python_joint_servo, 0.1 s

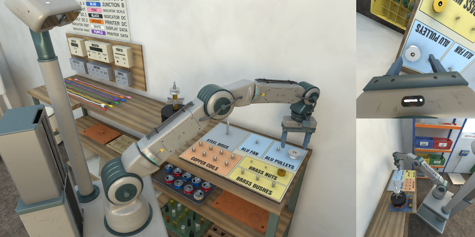R joints -7 53 -9 49 7 79 -66, 735 37 66, 0 0 -100, -91 41 0, 72. Torso joints 370. Base. Camera 78 -622 668, 23 84 -49, 96 -29 -4
arm.servo_j([-0.120, 0.921, -0.157, 0.852, 0.127, 1.376, -1.144])
arm.gripper.move(0.072)
torso.move(0.370)
base.move(0.000, 0.000, 0.000)

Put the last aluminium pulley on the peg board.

arm.servo_j([-0.177, 0.807, -0.160, 0.986, 0.117, 1.365, -1.094])
